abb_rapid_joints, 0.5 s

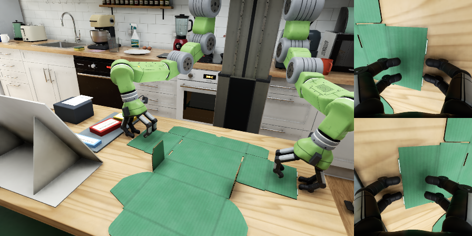R joints 18 0 53 45 152 127 31, 525 -264 868, 1 30 -95, 2 95 30, 46, tips 18 -31 131, 18 31 130, -18 31 130, -18 -31 131. L joints 17 1 61 30 155 121 32, 534 262 868, -1 -30 -95, 1 95 -30, 46, tips 18 31 131, 18 -31 130, -18 -31 130, -18 31 131. Torso joints 761. Base. Camera 1143 163 1309, -82 -37 -44, -43 90 3
T_ROB_R: MoveAbsJ [17.8,0.0,52.8,44.6,152.0,127.2,30.9], vmax, fine, tool0;
T_ROB_R: g_MoveTo 45.7;
T_ROB_R: Set_thumb [18.5,-30.8,130.8];
T_ROB_R: Set_index [18.4,30.8,130.2];
T_ROB_R: Set_middle [-18.4,30.8,130.2];
T_ROB_R: Set_ring [-18.4,-31.3,130.8];
T_ROB_L: MoveAbsJ [17.1,0.9,61.4,30.0,155.3,120.7,32.3], vmax, fine, tool0;
T_ROB_L: g_MoveTo 45.8;
T_ROB_L: Set_thumb [18.4,30.8,130.6];
T_ROB_L: Set_index [18.4,-31.0,130.3];
T_ROB_L: Set_middle [-18.4,-31.0,130.3];
T_ROB_L: Set_ring [-18.4,30.8,130.8];
Set_torso [760.7];
Set_base [0.0,0.0,0.0];

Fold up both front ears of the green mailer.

T_ROB_R: MoveAbsJ [14.7,-2.4,54.9,46.8,148.6,127.8,33.4], vmax, fine, tool0;
T_ROB_R: g_MoveTo 35.2;
T_ROB_R: Set_thumb [18.4,-30.2,129.9];
T_ROB_R: Set_index [18.4,31.1,130.3];
T_ROB_R: Set_middle [-18.4,31.1,130.3];
T_ROB_R: Set_ring [-18.4,-31.4,130.8];
T_ROB_L: MoveAbsJ [14.0,-2.2,64.0,32.5,152.5,121.0,35.1], vmax, fine, tool0;
T_ROB_L: g_MoveTo 35.2;
T_ROB_L: Set_thumb [18.3,30.0,130.3];
T_ROB_L: Set_index [18.4,-31.1,130.7];
T_ROB_L: Set_middle [-18.4,-31.1,130.7];
T_ROB_L: Set_ring [-18.4,30.4,130.6];
Set_base [0.0,-0.1,0.0];
